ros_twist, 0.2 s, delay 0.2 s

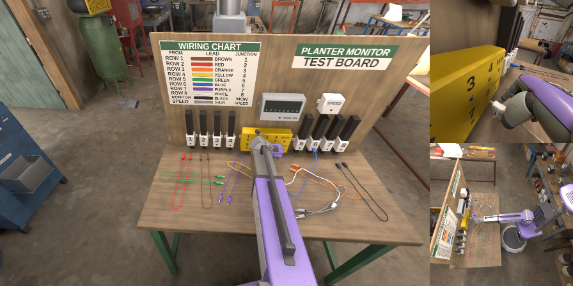R 728 -313 921, 45 -18 -88, -20 -98 10, 0, tips 17 37 122, 16 61 122, 7 32 69, -8 29 63, -17 31 56. Base. Camera 38 154 1692, 72 -14 -67, -19 -98 0

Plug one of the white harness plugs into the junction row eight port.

twist: {linear: {x: 0.023, y: -0.004, z: 0.001}, angular: {x: 0.00, y: 0.00, z: 0.00}}
gripper: {position: 0.000}
thumb: {thumb_x: 0.000, thumb_y: 0.000, thumb_z: 0.000}
index: {index_x: 0.000, index_y: 0.000, index_z: 0.000}
middle: {middle_x: 0.000, middle_y: 0.000, middle_z: 0.000}
ring: {ring_x: 0.000, ring_y: 0.000, ring_z: 0.000}
little: {little_x: 0.000, little_y: 0.000, little_z: 0.000}
cmd_vel: {linear: {x: 0.000, y: 0.000}, angular: {z: 0.00}}
